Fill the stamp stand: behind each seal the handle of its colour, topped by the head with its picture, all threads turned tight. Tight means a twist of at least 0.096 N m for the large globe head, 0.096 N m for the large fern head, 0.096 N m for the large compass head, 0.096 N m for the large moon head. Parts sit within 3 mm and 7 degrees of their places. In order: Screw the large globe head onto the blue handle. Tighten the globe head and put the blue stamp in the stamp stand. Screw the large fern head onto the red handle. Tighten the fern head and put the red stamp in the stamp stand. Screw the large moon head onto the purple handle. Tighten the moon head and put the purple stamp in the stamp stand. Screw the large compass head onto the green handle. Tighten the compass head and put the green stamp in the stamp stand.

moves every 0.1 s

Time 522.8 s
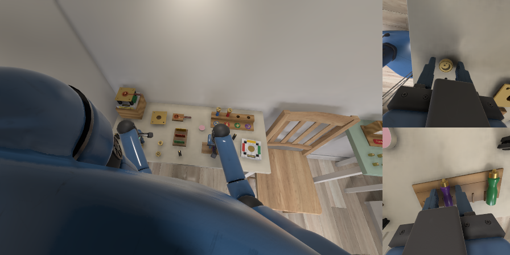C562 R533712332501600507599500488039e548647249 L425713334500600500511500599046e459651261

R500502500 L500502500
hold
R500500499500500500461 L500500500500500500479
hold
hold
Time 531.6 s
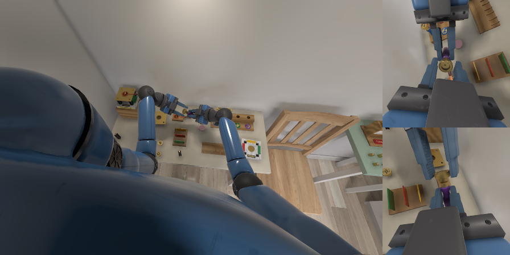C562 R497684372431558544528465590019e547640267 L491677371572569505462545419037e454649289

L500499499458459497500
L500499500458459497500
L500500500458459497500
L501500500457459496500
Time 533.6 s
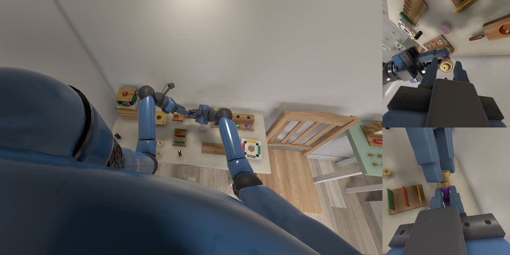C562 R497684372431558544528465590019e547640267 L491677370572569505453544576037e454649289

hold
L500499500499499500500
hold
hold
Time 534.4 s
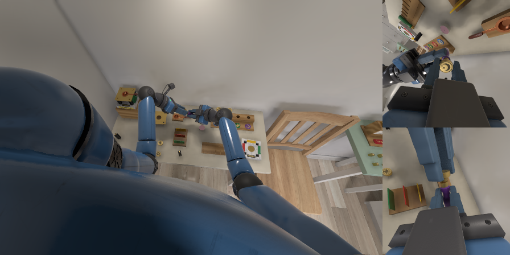C562 R497684371431558544528465590019e547640267 L491677370572569505467527591029e454649288

L501500499542541503500
L501500499542541503500
L500499499542541504500
L500499499542541504500
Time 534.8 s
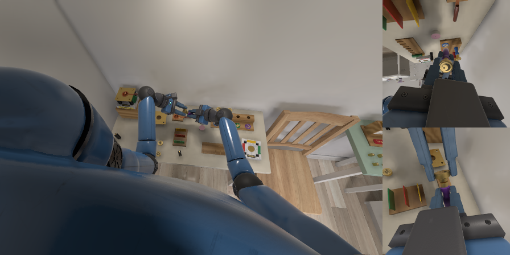C562 R497684371431558544528466590019e547640267 L491677370572569506527464589029e454649288

L500500499542541504500
L500500499542542503500
L500500499542542504500
L500500499542541504500
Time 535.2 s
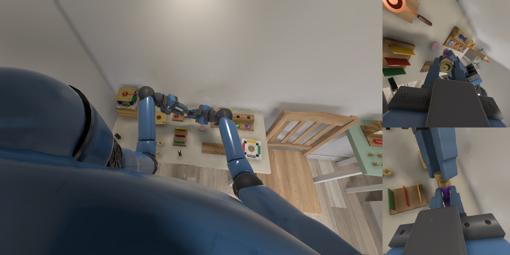C562 R497684371431558543528466590019e547640267 L491677370572569505567428520029e454649288

L500500499542541504500
L500500499542541504500
L500500500542541504500
L500500500543541504500
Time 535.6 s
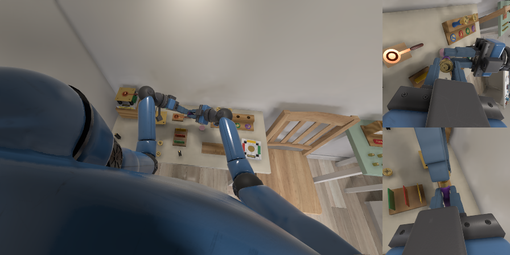C562 R497684371431558543528465590019e547640267 L491677370572569505560441446029e454649289

L500500500543540504500
L500500499542540504500
L500500499543541504500
R500499500 L501500499543541503500
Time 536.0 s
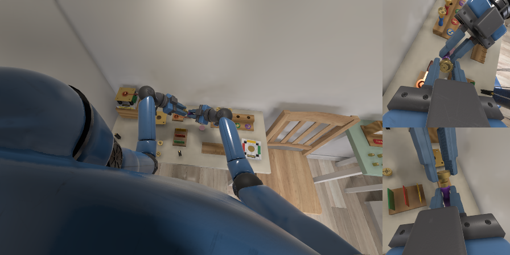C562 R497684371431558543527465590019e547640267 L491677370572569505502505400029e454649289

L500500499542541503500
L500500500542541504500
L500500500540538503500
L500500499525523502500
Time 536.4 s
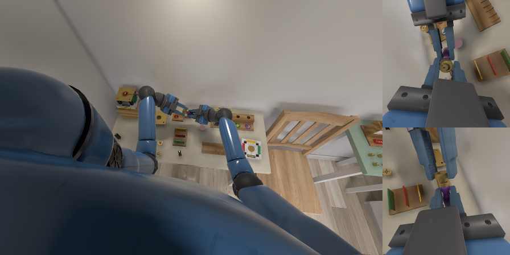C562 R497684371431558544528466590019e547640267 L491677371572569505453554430029e454649289

L500500499508508501500
hold
hold
L501500499500500500510
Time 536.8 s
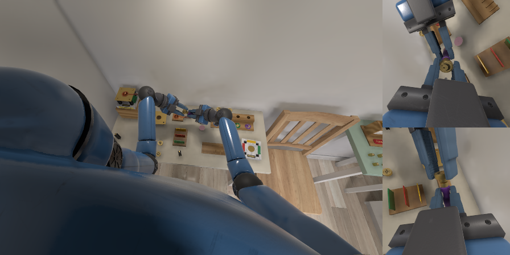C562 R497684371431558544528466590019e547640267 L491677370572569505444563445029e454649289

L501500499500500500508
hold
hold
L500499500490491500500
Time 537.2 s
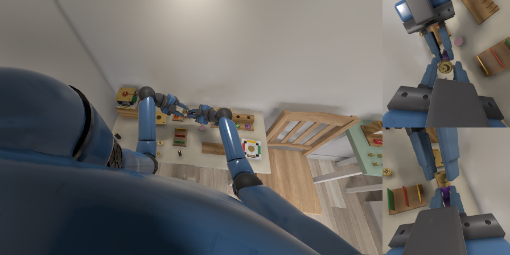C562 R497684372431558544528465590019e547640267 L492677370572569505444563445037e454649288

L499499501473475498500
L500500501462464497500
L500500500458460497500
L500499499457459497500
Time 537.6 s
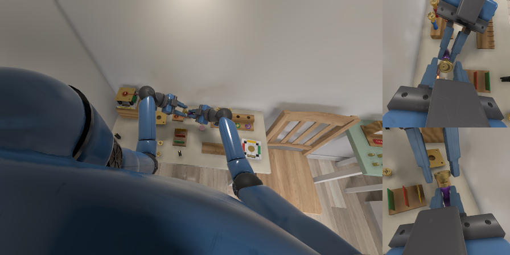C562 R497684372431558544528465590019e547640267 L492677370572569505491516402037e454649289

L500499500457459497500
L500500500457459496500
L500500500458460496500
L500500500458460497500
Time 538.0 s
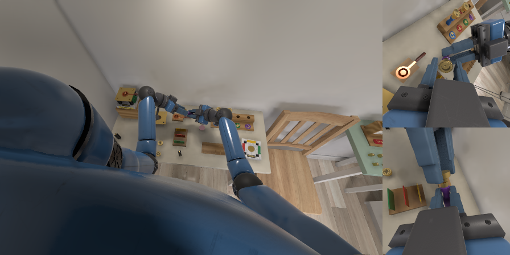C562 R497684372431558544528465590019e547640267 L492677371573569505548455425037e454649289

L500500500457460497500
L500500500457459497500
L500500500457459497500
L501500499457460497500
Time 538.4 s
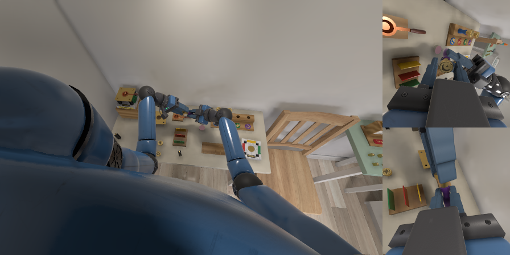C562 R497684372431558544528465590019e547640267 L492677371572569504569427505037e454649289

L500499499458460497500
L500499500458459497500
L500500500457459497500
L500500500457460497500
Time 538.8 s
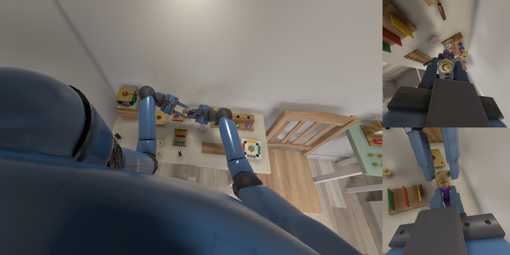C562 R497684372431558544528465590019e547640267 L492677371572569504538456581037e454649289

L500500500458460497500
L500500499458459497500
L500499499457459497500
L500499500457459497500
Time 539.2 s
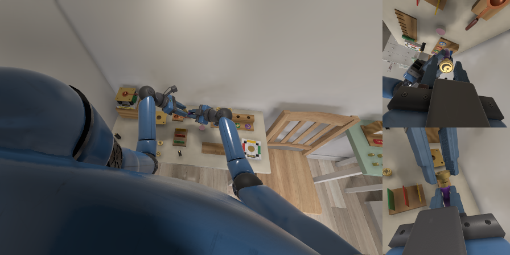C562 R497684372431558544528465590019e547640267 L492677371572569504478517596037e454649289

L500499500458460497500
L500500500467469497488
L500500500484485499500
hold
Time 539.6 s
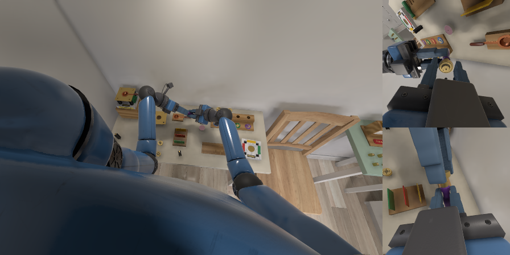C562 R497684372431558544528465590019e547640267 L492677371572569504448550569031e454649289

hold
hold
hold
L500500499510509500500
L500500499527525502500
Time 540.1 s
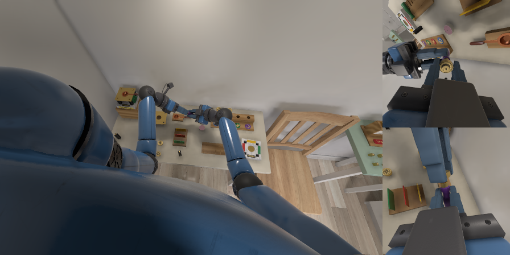C562 R497684371431558544528465590019e547640267 L492677371573569504452546575029e454649289

L500499500539537503500
L500499500542540503500
L500500500542540503500
L500500499543541503500
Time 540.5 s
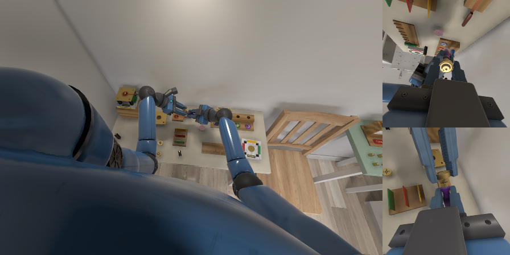C562 R497684372431558544528465590019e547640267 L492677371572569505505488599029e454649289

L500500499543541503500
L500500500542541503500
L500500500542541503500
L500500500543540503500
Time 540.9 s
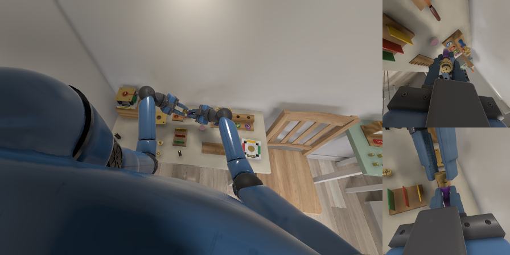C562 R497684372431558544528466590019e547640267 L492677371573568504557436552029e454649289

L500500499543540504500
L500500499543541504500
L500500500543541504500
L500500500542540503500
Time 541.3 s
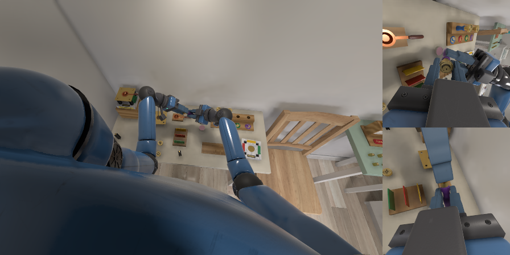C562 R497684372431558544528466590019e547640267 L492677371573568504565433465029e454649289

L500500500542540503500
L500500500543541504500
L500499500543541504500
L500499500543540503500
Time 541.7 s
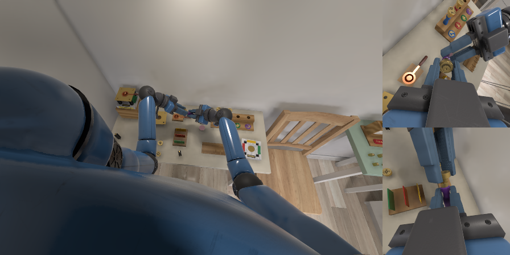C562 R497684372431558544528465590019e547640267 L492677371572569504524480405029e454649289

L501500499543540503500
L500500499543540503500
L500500500543541503500
L500500500543541503500
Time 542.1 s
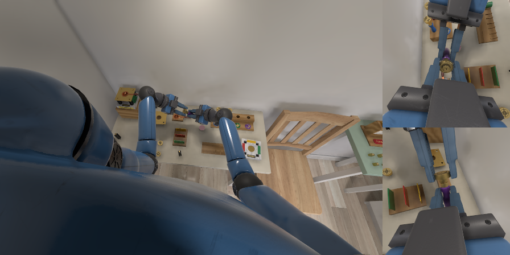C562 R497684372431558544528465590019e547640267 L492677371573569504465542416029e454649289

L500500500533531502500
L500500499516515501500
hold
hold
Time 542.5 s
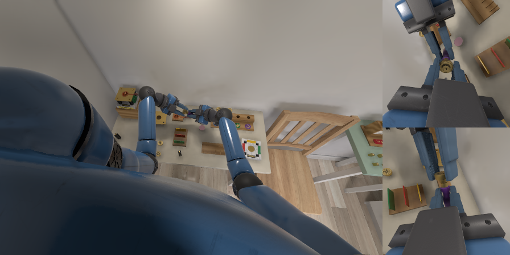C562 R497684371431558544528465590019e547640267 L492677371573569504444563446029e454649289

L500499500499500500510
L500499500500500500508
hold
L500500499
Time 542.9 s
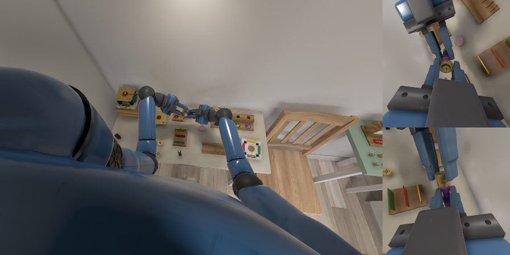C562 R497684371431558544528465590019e547640267 L492677371573568505444563446029e454649289

hold
hold
L500499500497497500500
L500499500482483499500
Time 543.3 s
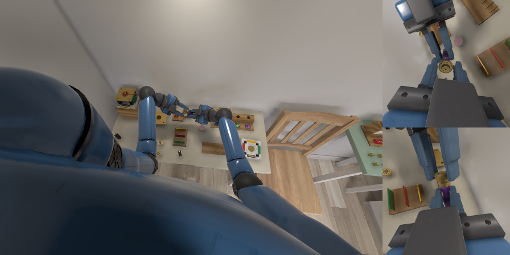C562 R497684372431558544528465590019e547640267 L492677370573569505445562444037e454649289

L501500500467469498500
L501500500460463497500
L500499500459461497500
L499499499459461497500
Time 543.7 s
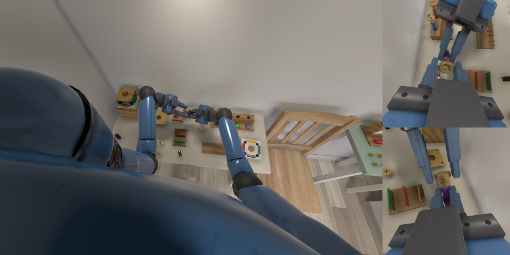C562 R497684372431558544528465590019e547640267 L492677371573569504482525405037e454649289

L500500499459461497500
L500500500459461497500
L500500500459461497500
L500499500458461497500
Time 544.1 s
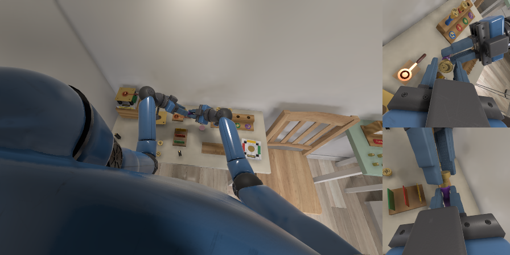C562 R497684372431558544528465590019e547640267 L492677371573569505545458421037e454649289

L500499499458461497500
L500500499459461497500
L500500500459461497500
L500499500459461497500
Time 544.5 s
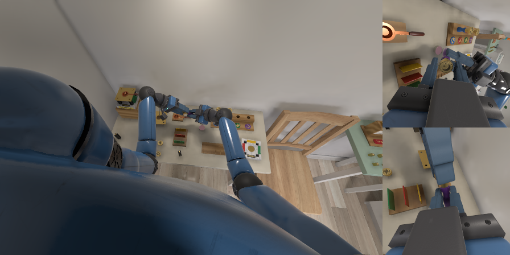C562 R497684372431558544528465590019e547640267 L492677370573569505568429485037e454649289

L500499500459461497500
L500500499459461497500
L500500500459461497500
L500500500459461497500
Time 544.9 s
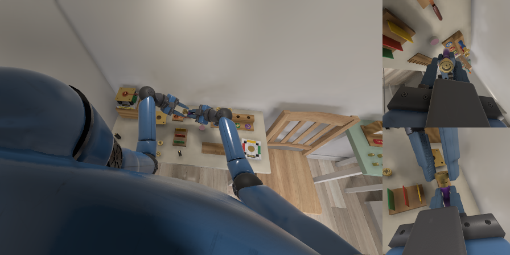C562 R497684372431558544528465590019e547640267 L492677370573569505544448573037e454649289

L500499500459461497500
L500499499458461497500
L500500500459461497500
L500500500459461497500
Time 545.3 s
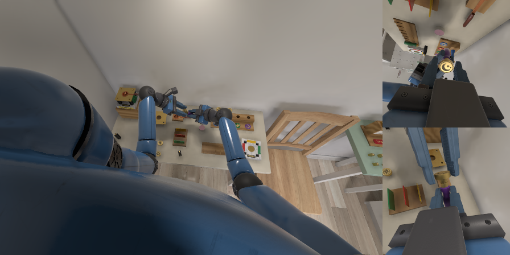C562 R497684372431558544528465590019e547640267 L492677371572569504488506599037e454649289

L500500499462464497491
L500499500476477498500
hold
L500500500499499500500
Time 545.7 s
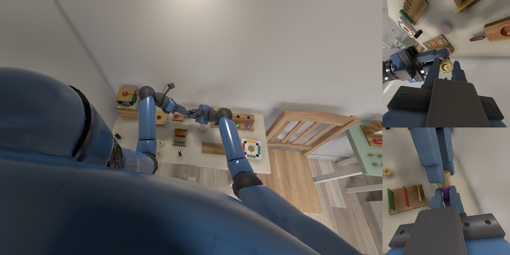C562 R497684371431558544528465590019e547640267 L492677371573569505457541580029e454649289

L501500499503503501500
L501500499518517502500
L500499499533532502500
L500499499539538502500
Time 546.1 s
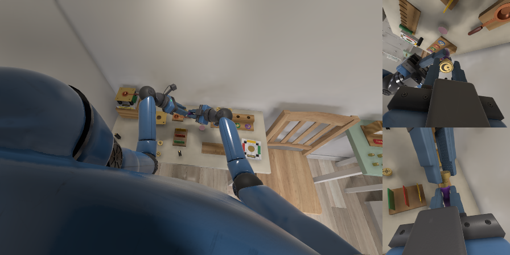C562 R497684371431558544528465590019e547640267 L492677370572569504478517596029e454649289

L500500500541539503500
L500500500541539503500
L501499499541539503500
L501499499541540503500
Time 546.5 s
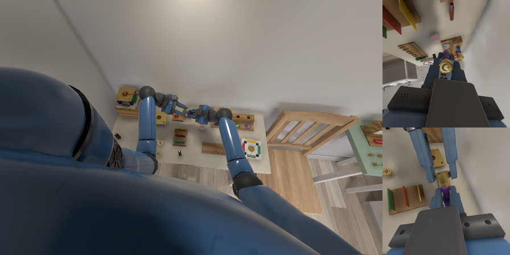C562 R497684371431558544528465590019e547640267 L492677371572569505529464589029e454649289

L500500499541540503500
L500500500541539502500
L500500500541539502500
L500500500541539503500
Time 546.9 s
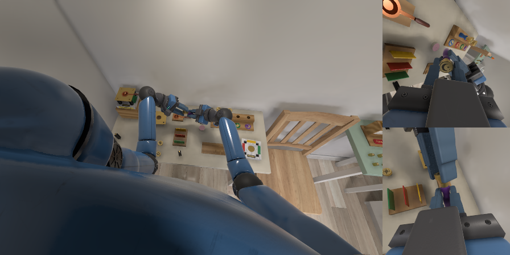C562 R497684372431558544528465590019e547640267 L492677370573568505568427511029e454649289

L500499500541539503500
L501499499541539503500
L501500499542540503500
L501500500542540503500
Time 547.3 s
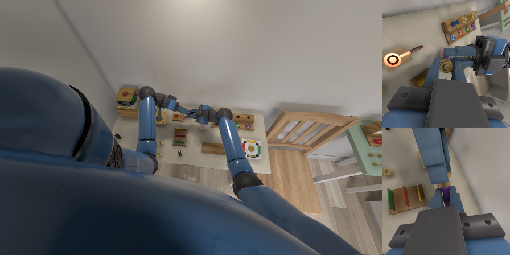C562 R497684371431558544528465590019e547640267 L492677370573569504552449432029e454649289

L501499500541539503500
L500499500541539503500
L501500499541539503500
L501500499541539503500
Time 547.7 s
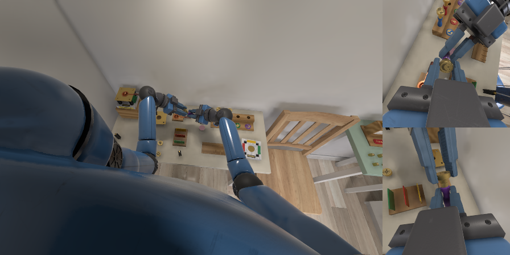C562 R497684371431558544528465590019e547640267 L492677371572569504500506400029e454649289

L501499499541539503500
L500499500542540503500
L500500500539537502500
R500499500500499500500 L500500500524523501500
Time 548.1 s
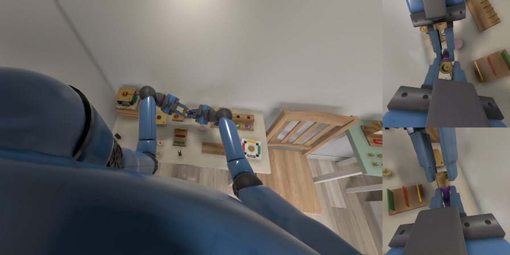C562 R497684372431558544528465589019e547640267 L492677370572569504453554430030e454649289

hold
hold
R500500499
L500500500500500500495
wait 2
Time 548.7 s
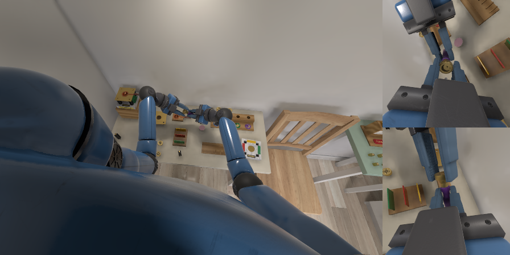C562 R497684372431558544528465590019e547640267 L492677370573569504444562445029e454649289

hold
L500499500502501500500
L500499500510509501500
L500500499518517502500
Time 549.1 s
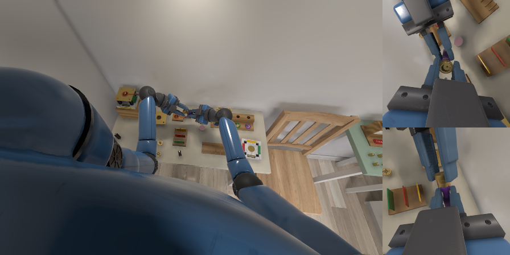C562 R497684372431558544528465590019e547640267 L492677370573569504443564448029e454649289

L500499500520518501500
L500499500517516501500
L500499500510509501500
L500499500503503500500
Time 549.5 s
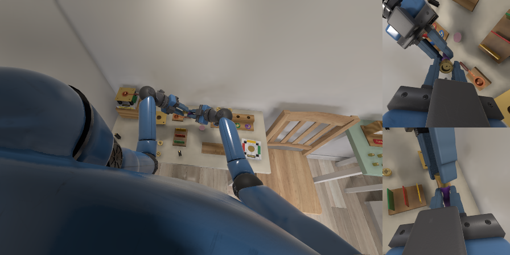C562 R497684372431557544528465589019e547640267 L492677370572569505433572482029e454649289

hold
hold
hold
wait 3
B501496495
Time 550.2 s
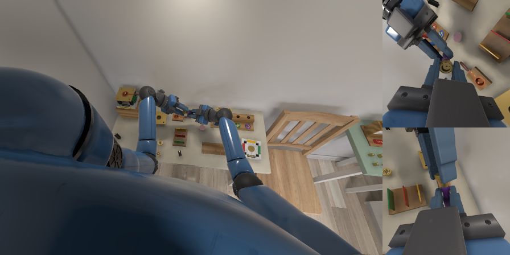C562 R497684372431558544528465590019e547640267 L492677370572569504433572482029e454649289

B504486481
L502498500 B507472464
B509461450
L508498499 B510456443
